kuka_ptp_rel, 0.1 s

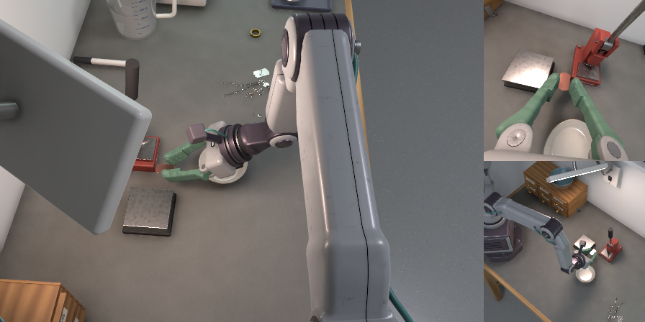R joints 38 73 97 87 55 14, 441 -123 55, 56 60 -57, 72 -69 -2, 18. Camera 74 86 740, 37 -38 -85, -67 -74 5

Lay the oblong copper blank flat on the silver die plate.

PTP_REL {A1 -0.17, A2 1.19, A3 -4.50, A4 -2.13, A5 0.35, A6 4.02}
GRIP(0.0)
